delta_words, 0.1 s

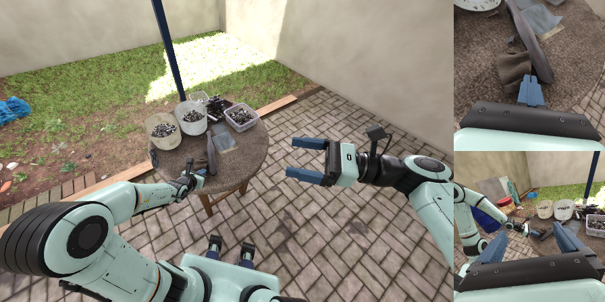R 173 323 217, -90 24 37, 39 5 92, 94. L -113 649 339, 28 68 68, 92 0 -38, 2. Camera 1508, 0 81 58, 100 0 0

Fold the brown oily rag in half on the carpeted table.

R right 0 L right 1 down 4 tipaway 0 close 2
